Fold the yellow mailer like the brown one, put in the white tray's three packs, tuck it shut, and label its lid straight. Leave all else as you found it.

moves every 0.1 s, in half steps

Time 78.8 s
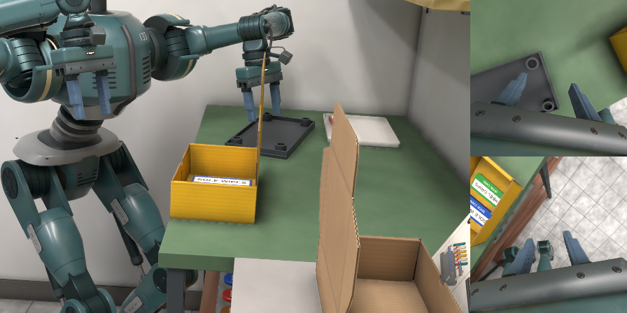C518 R441576533518597484434500425049e362544520 L532595624518598492420510441072e537547701

L612514575516552513500
L610514575516550512500
L609512579516548512500
L602510586514544512500e487512529
L591512596512538510500e485508529
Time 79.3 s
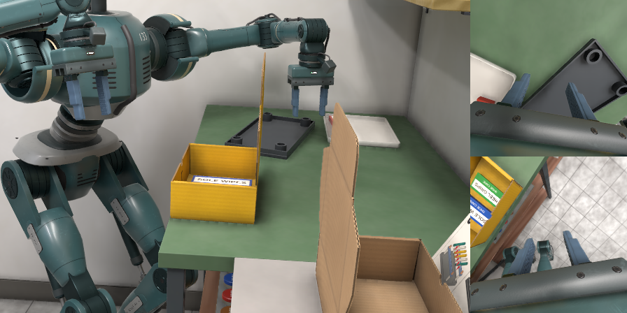C518 R441576533518597484434500425049e362544520 L561598646503600501401503485062e533554714

L579510607509528505500e480512536
L568508616506516501500e475518543
L561506622504506499500e471518543
L559508622
L557508620502500500500
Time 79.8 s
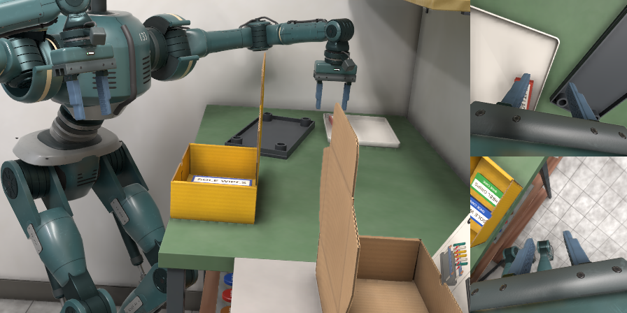C518 R441576533518597484434500425049e362544520 L579600678500600505400500499062e526558725

L554506619
L550506607
L541506590
L528502556
hold
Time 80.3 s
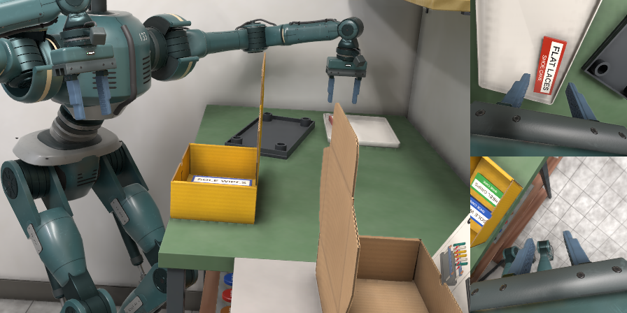C518 R441576533518597484434500425049e362544520 L590601702499600505400499499062e523560728

L502500502
hold
L500504500502500500497
L500532500500500498500
L498568502500500498500
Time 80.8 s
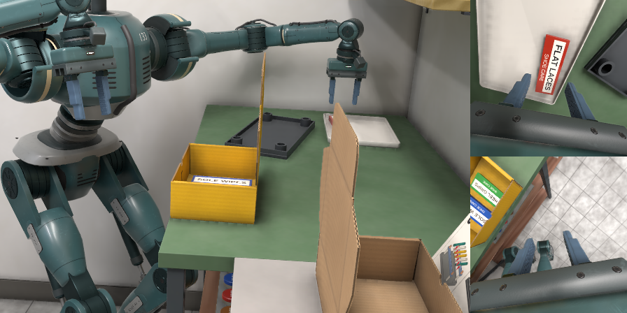C518 R441576533518597484434500425049e362544520 L590604703500600506400500499059e522560729

L499580504
L500570502
L500542500
hold
L500500500
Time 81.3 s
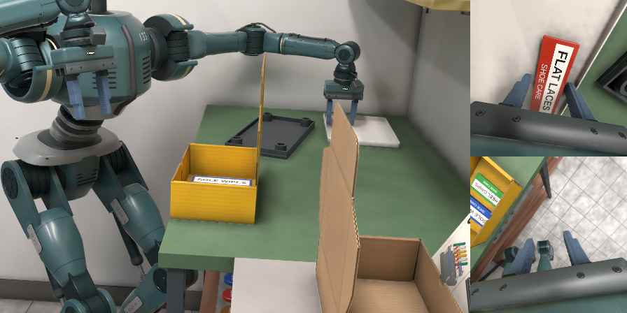C518 R441576533518597484434500425049e362544520 L590619704500600506400500499059e521562730

L500498500500500500485
L500500500
hold
hold
hold
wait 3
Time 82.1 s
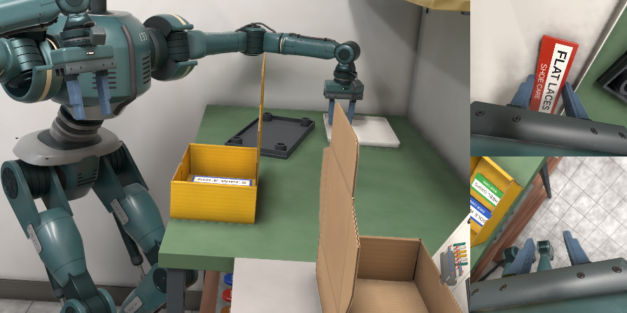C518 R441576533518597484434500425049e362544520 L590618704500600506400500499046e521562730

L492460487
L481424471
L462428441
L445452412
L434474397
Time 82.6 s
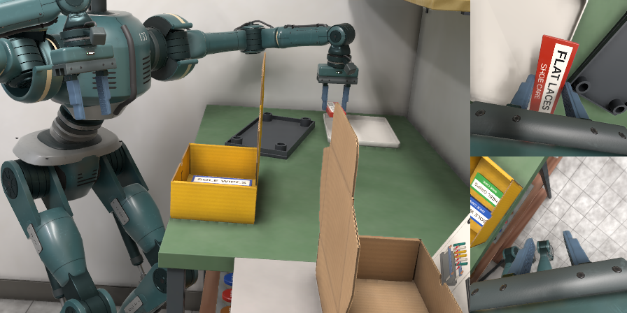C518 R441576533518597484434500425049e362544520 L581604689501600506400501499046e521561730

L429488392
L429494390
Re500500500 L427494389e525480469
L421494393
L416492398
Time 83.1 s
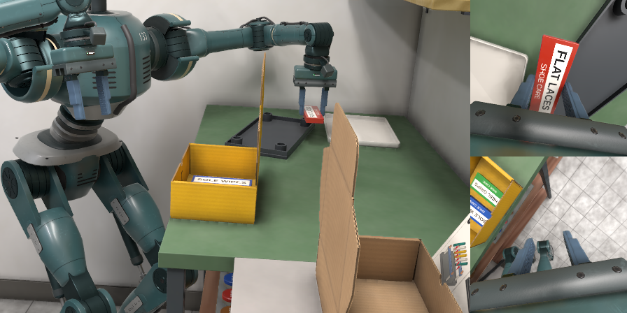C518 R441576533518597484434499425049e362544520 L560601659502600507400502499046e527557723

L408492408
L399490417
L392488425e525474453
L389486429e525466443
L387486432499500504500e525466433
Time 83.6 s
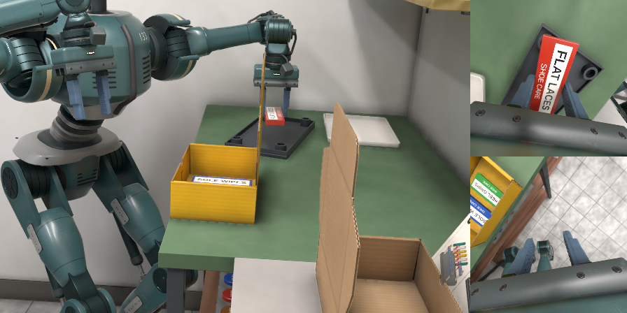C518 R441576533518597484434499425049e362544520 L532598637502600506400502499046e534551710

L387486432e525464419
L387486430500500502500e525460405
L390486427e518456390
L405488415e508458375
L420490400e498464365
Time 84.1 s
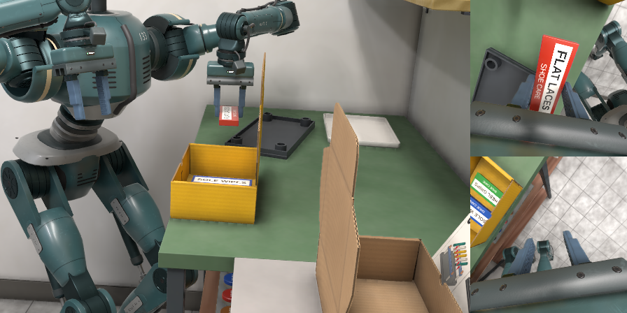C518 R441576533518597484434499425049e362544520 L506594619502600506400502500046e539540682

L446494383e486474365
L468496371
L482498367
L487498364
L492500366e453504390
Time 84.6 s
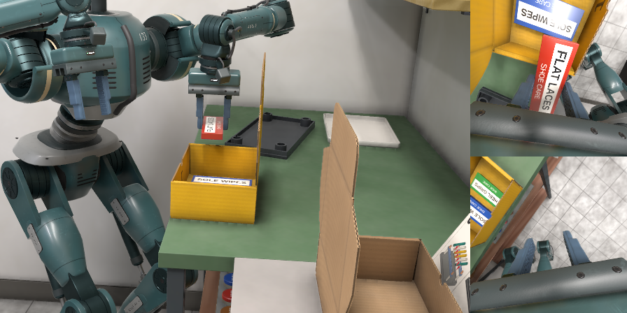C518 R441576533518597484434499425049e362544520 L497593585501600507400501500046e532536647

L494502367e444506396
L494510369e437516399
L494526379
L501564419
L508598460
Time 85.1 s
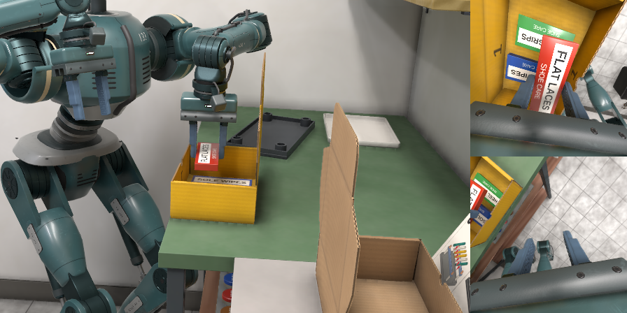C518 R441576533518597484434500425049e362544520 L496602554500600507400500500046e517543622

L510598484496500499500e502546486
L503580495
L500544500
L500516500
hold
hold
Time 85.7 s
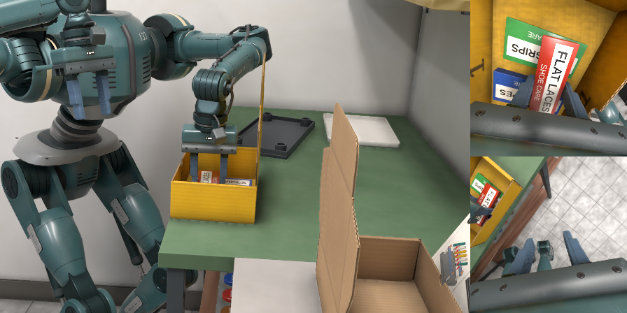C518 R441576533518597484434500425049e362544520 L497616552501600505400501500046e518551620

L500500500
hold
hold
hold
L500500500500500500510
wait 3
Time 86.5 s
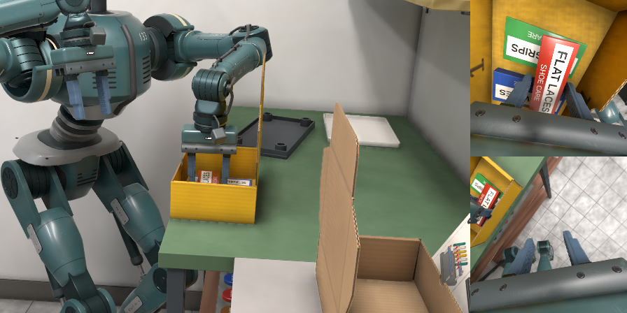C518 R441576533518597484434500425049e362544520 L497616553501600506400501500056e518551620

L500498500
L500470500
L498434500
L497408509
L500398522e504444522
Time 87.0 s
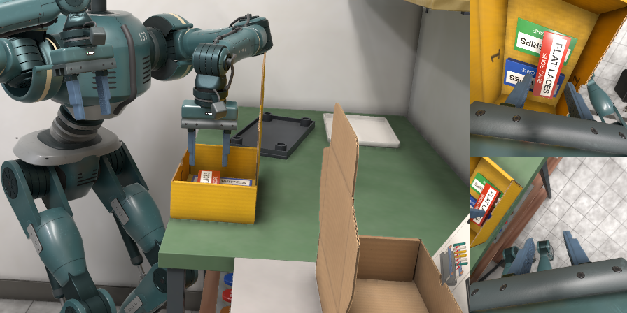C518 R441576533518597484434500425049e362544520 L497600554501600505400501500056e518545622

L505414554498504498500e527444550
L508440586495510495500e547454577
L514464605493514493500e557468596
L515480613493514493500e556480606
L518488619493514493500e551488611
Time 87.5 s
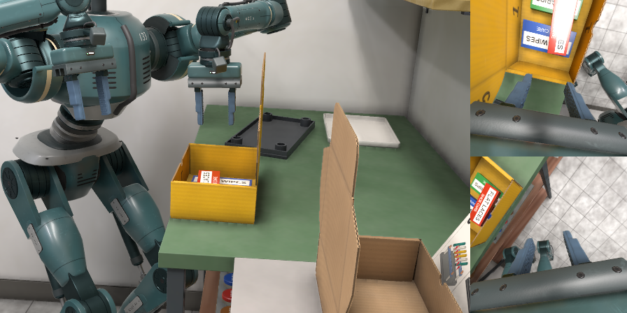C518 R441576533518597484434500425049e362544520 L500587580507600498401507510056e529534644

L515490617493516493500e543496614
L513492603493514495500e530498605
L513494587495512495500
L507496554497508496500
hold
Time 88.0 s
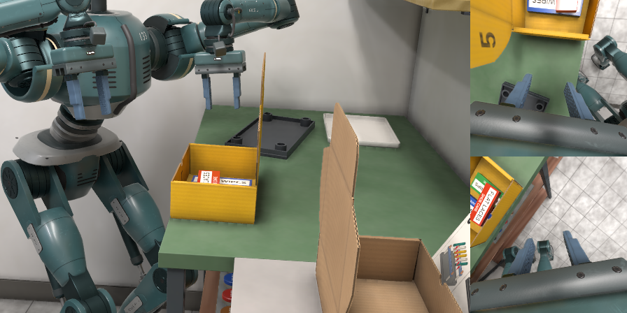C518 R441576533518597484434500425049e362544520 L503585602511599491403513519056e537533669

hold
hold
hold
L500500500 B500499501
B500496503
L500500500 B501493506
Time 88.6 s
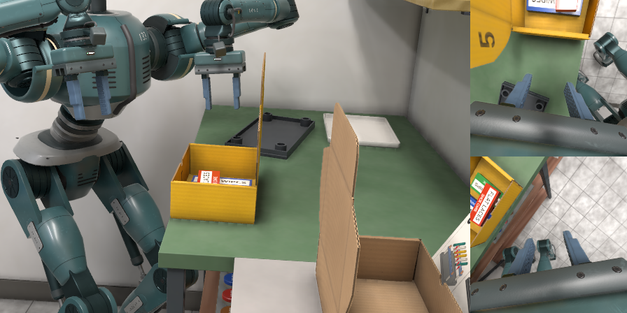C518 R441576532518597484434499425049e362544520 L503585601511599492403513519056e536533669

B501490508
B501487510
B501484513
B502481516
B502478518
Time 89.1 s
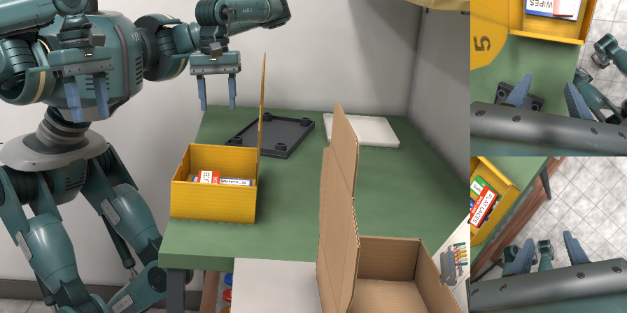C518 R441576527518597485437499422049e363544511 L500585599512599492402513515056e530533668

B502476519
B502474521
B503472523
B503469525
B503467527
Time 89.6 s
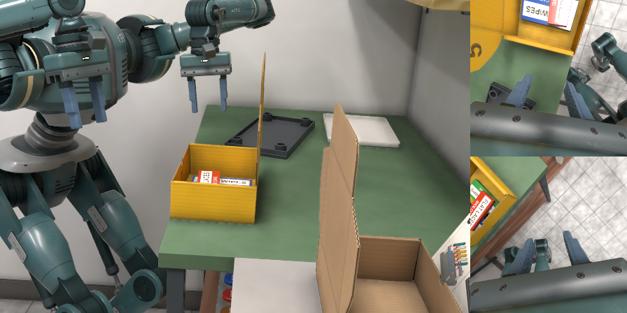C518 R443576517520597486444499417049e366544494 L494585593512599493401513506056e519533665

B503466528
B504465528
B504464529
B504463530
B504462531
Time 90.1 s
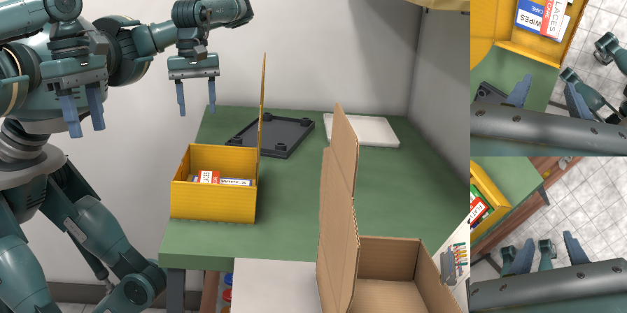C518 R445576504521597489454500411049e372544473 L488585586513599494401513495056e505533660

B504461532
B504461532
B504462531
B503463530
B503463530
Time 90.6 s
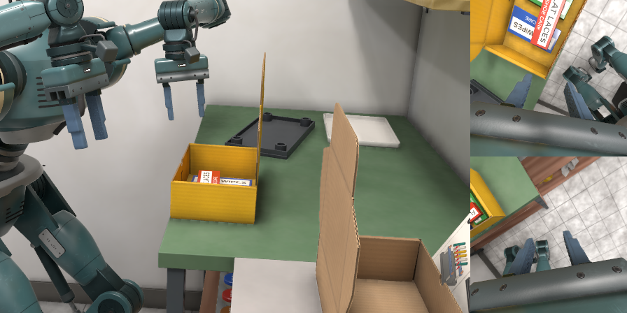C518 R450576491522597491465500406049e381544451 L482585577513599496402513483056e490533652

B504463530
B504465529
B503467527
B503468526
B503469525
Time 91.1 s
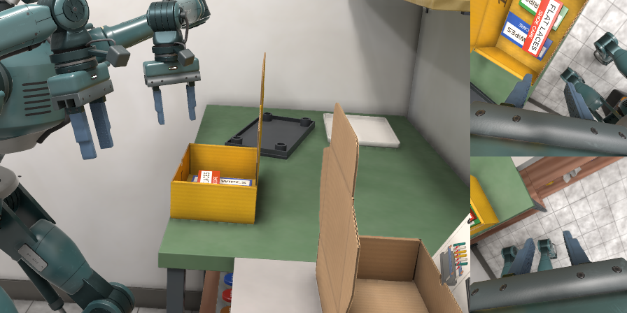C518 R455576479523597494476500403049e391544432 L478585568514599498405513472056e477533644

B503472523
B502474521
B502476519
B502479517
B502482515
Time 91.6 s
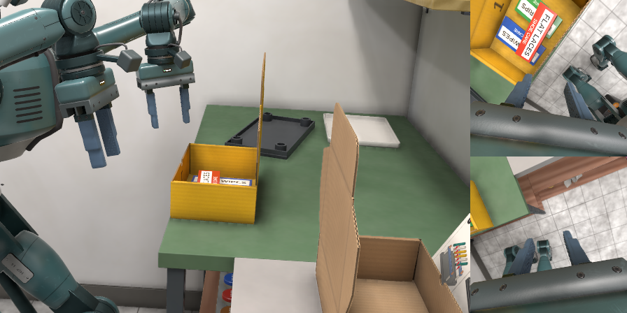C518 R460576471524597496483500401049e400544419 L476585561514599499407513465056e469533637

B501484513
B501487511
B501490508
B501493506
hold
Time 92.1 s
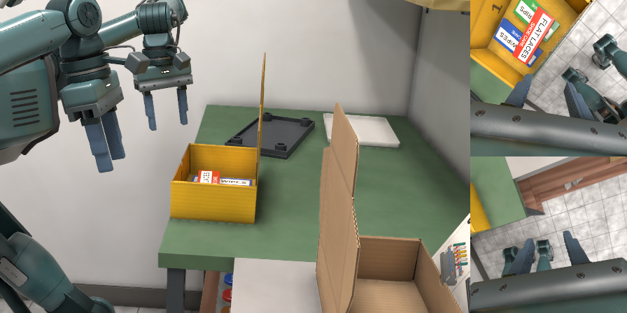C518 R463576467524597497487500401049e404544413 L475585559514599499409513461056e465533634

hold
hold
R514508536500498500500 L530490532496506499500
R526518573500494500500 L560480565489512496500
R537524597498482500500 L574474589483520495500
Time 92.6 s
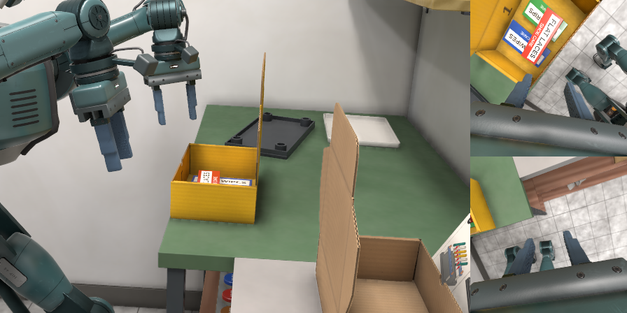C518 R465578475524597497490500401049e412541416 L481583566515599495407512465056e461537642

R540526605500468498535e587472550 L577470597481526493476
R538528607500460498500e585476557 L575468599480528491500
R538528609500458498500e583484561 L575466599478530489500
R540526609500456498500e582492567 L586466593476532490500
R542526608500456498500e579500572 L597466581476532490500
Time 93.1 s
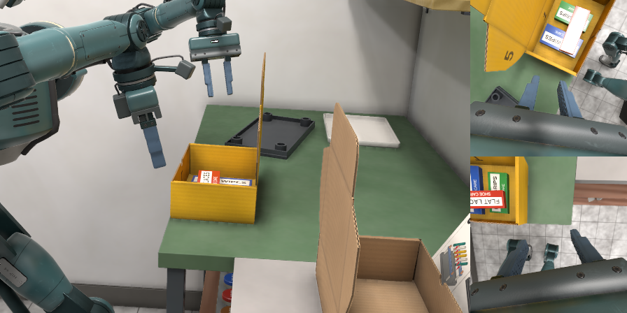C518 R476586505524597505526498403076e436535432 L503574593517594470402514488032e446548661

R542528607500460498500e574506577 L608470553480530489500
R539530603500468498500e566508580 L618472525482526491500
R532536584502482498500e550512569 L609480500487520494500
R524538561 L589486487491514495500
R512524533 L550492486
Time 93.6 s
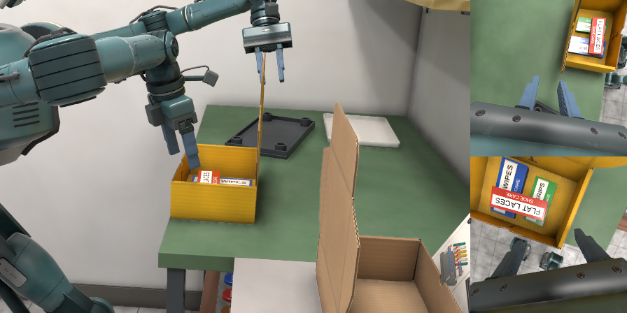C518 R485594528524597510547497412084e452538452 L529568601514587452402519506032e458548650

R503508508500500500500 L517496491
L501498494502500498500
hold
hold
hold
hold
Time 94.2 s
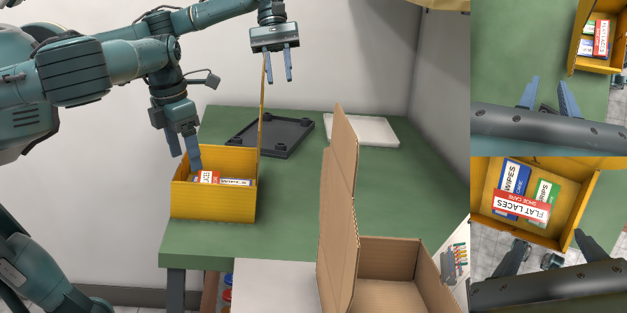C518 R486596531524597510547498412084e453538453 L533568599514586452402521508032e460547648

L500498498
hold
hold
hold
R503520504500498500500 L501528492e495506507
R503540508 L503554483500498500514
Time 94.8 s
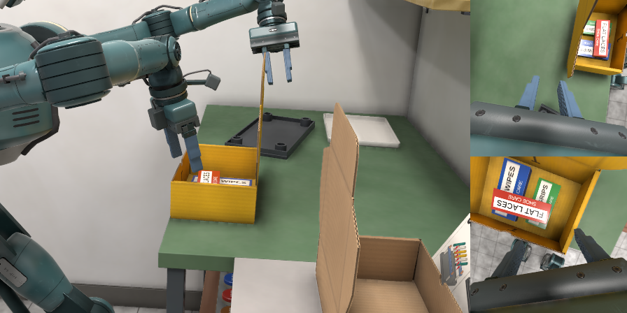C518 R486598531524597510548498412084e453539453 L533569598515586452402521508032e460547649

R503548506 L512562478
R502544502 L516554473500498500525
R500534500 L493532481
L471514495498500500521
L461508496494500501500
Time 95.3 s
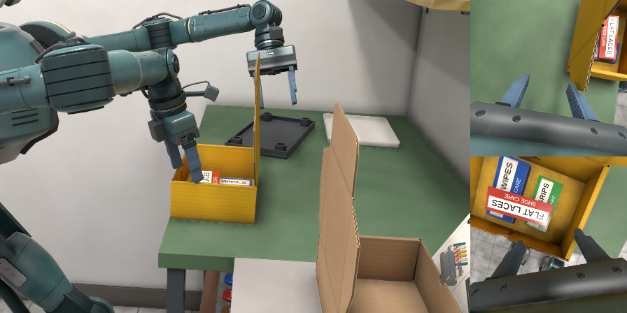C518 R487602532526596509548496412083e454541454 L532580593516586452402521506068e459552651

L462508488492502501516
L466510477486504502500
L468508467478506504500e481512519
L472506456474506504496
L477504449474506502482
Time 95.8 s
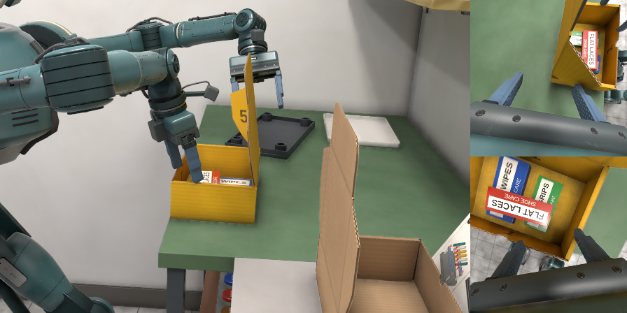C518 R487602532526596509548496412083e454541454 L522582586512578438402521506082e453556657

L483504448476504502500
L489504449476504502479
L499502456478504502500
L508502464480504501481
L512502474484504501500
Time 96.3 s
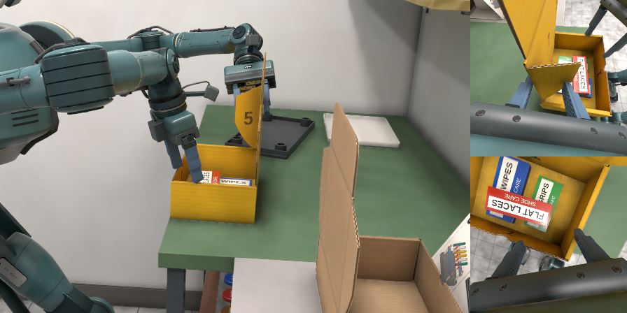C518 R487602532526596509548496412083e454541454 L519582575509564424402521506048e453561657

L513506484486502502479
L512506490486502502500
L509506494490502500478
L506506497494502501500
L502506500496500501500
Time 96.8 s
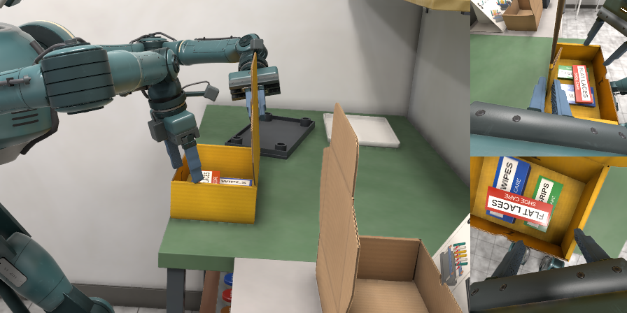C518 R487602532526596509548496412083e454541454 L520583571506554416402521507010e455565656

hold
hold
hold
L507500507504498499516
L509498515508498501535e500482502
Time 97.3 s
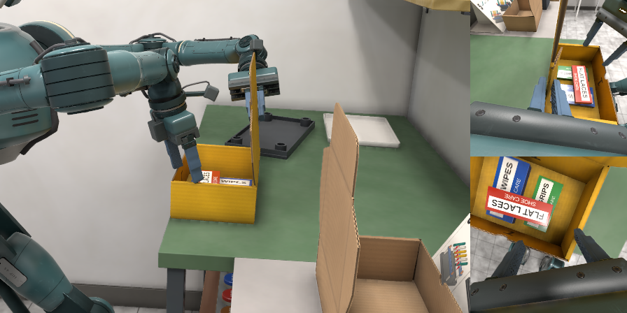C518 R487602532526596510548496412083e454541454 L520583572506553416402521506011e454565656

L505494528518496499500
R499528496 L499492541528494497500
R498498488 L494492560522492500500
R498464478503502506500 L484496572511486504540
R501438469509518507500 L450504551508470511540
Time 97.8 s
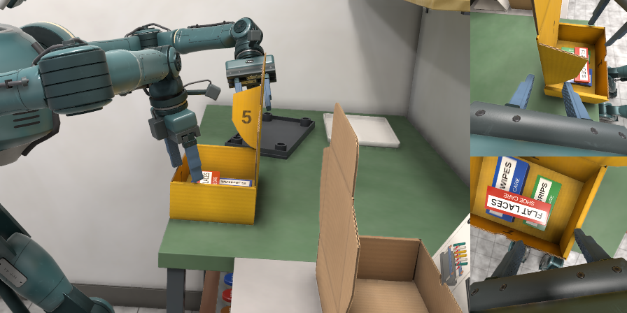C518 R487599529524597510547497412084e453540452 L519581585511567427402519502053e449560661

R500436464514536512500 L415512524513452516500
R503446457519546515500e471484462 L405518504518440521500
R507454454519550517460e469486461 L410520495518436523500
R508460452519552517460 L421530477518436525500
R508464452519556517460 L436540458516436526500
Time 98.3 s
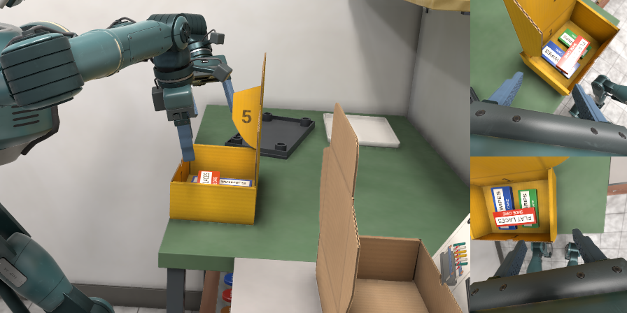C518 R488584517516597517505517402074e445536441 L496586586532581452413506451084e433557670

R512466449521560519460 L456544444516440522500
R515464447524566522467 L473546438516444522500e593470440
R524464449526568522500 L485536448511458516500
R537466453526570522500 L494516477505480507500
R547470464526570522500e488498490 L497504496500494502500
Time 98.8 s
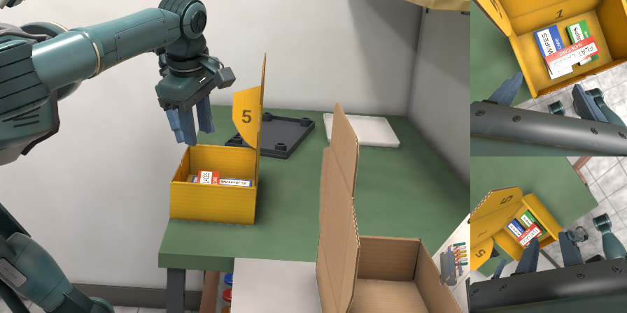C518 R492576505512595529449531420033e437538432 L489595573535590476440502420084e451552659

R557476474526570522500
R564484481524566522500
R567490491522562521500
R570492496521558517500
R571494500519554515500
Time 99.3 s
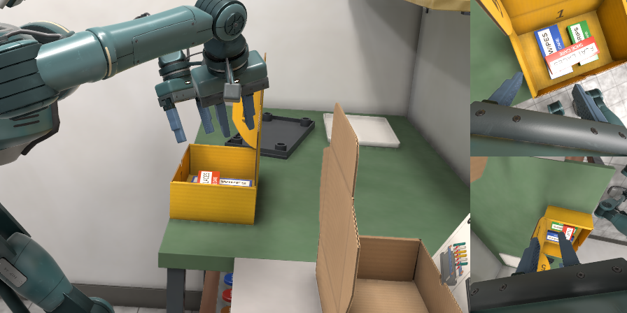C518 R509570499516589542407528476032e440538435 L489595573535590476441502420084e451552659

R569496501516544513500
R567496501510528509500
R551496500505514503500
R522498500
hold
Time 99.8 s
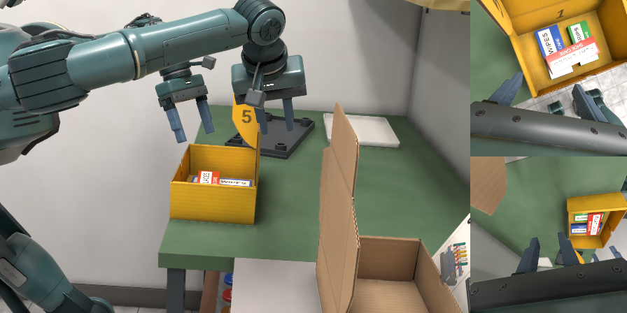C518 R525569499521587545402520507032e447538443 L489595574535590476441502420084e451552659

R500500500
R500500500500500500500
R500500500
R505514503498502500500 L502510498
R515538508494502501500e508500513 L505530493502502500500
R523554514494502501514e515510518 L507544491502504502500
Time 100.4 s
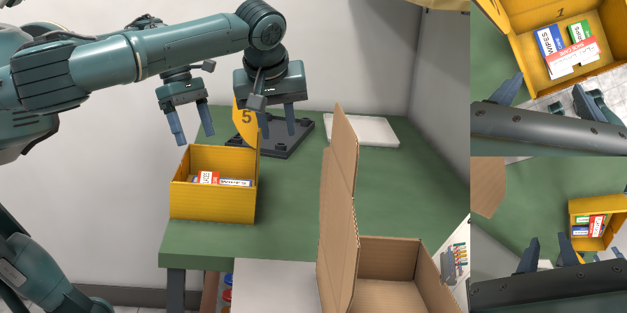C518 R527573500521587543402520507032e448538445 L489598573535591476440502420084e452553658

R528556522 L503546495
R512544520500500500528 L500536500
R482522511
R464510506502500500524 L498532500
R464506512506498499500
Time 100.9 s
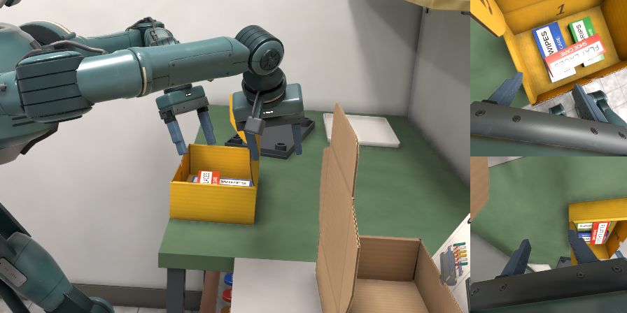C518 R527581504522588543402521507064e449542443 L490601572537590476440504420085e452555658

R467508522512496500516
R471510533520496501500
R475510547526494500500
R481506554530494499496
R487504557530494499482
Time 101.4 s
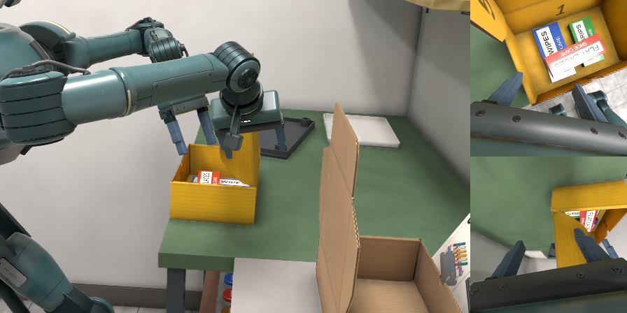C518 R517583513521577560402521507083e445548437 L490601572537590476439504420085e452555658

R493504556526494498500
R500504549522496498478
R509500539520496499500
R515502530518496499481e507520507
R517504519516498499500
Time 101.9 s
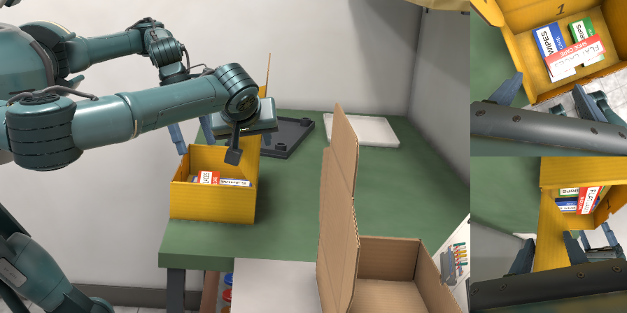C518 R516584525519564575402521507048e447555438 L490601572537590476440504420085e452555658

R514506512514498500479
R513506506512498500500
R509506503510500498490
R502506502506500499490
R500506502502500500490
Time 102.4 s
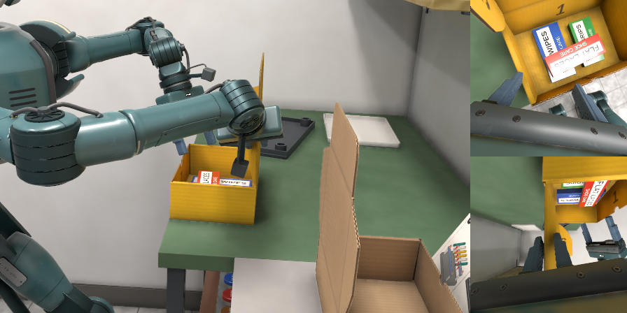C518 R519584527518554582403521508018e448560438 L490601572537590476440504420085e452554658

R502504502500500500494
R504502499
R506502499
hold
R508500497498502498515
